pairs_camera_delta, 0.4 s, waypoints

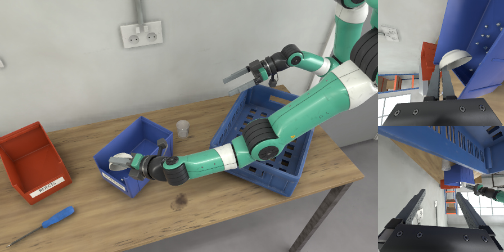R 148 -146 1016, -88 42 21, 11 62 -78, 80. L -234 111 863, -82 -3 57, 47 54 70, 5. Base. Camera 825, 0 -70 -72

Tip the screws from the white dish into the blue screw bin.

R: position x=+0 y=+0 z=+0 | L: position x=+5 y=+3 z=-31 rotation rx=+16.6 ry=-11.3 rz=-1.3 grip=-5 | base forward=+0 left=+0 turn_left=+0.0
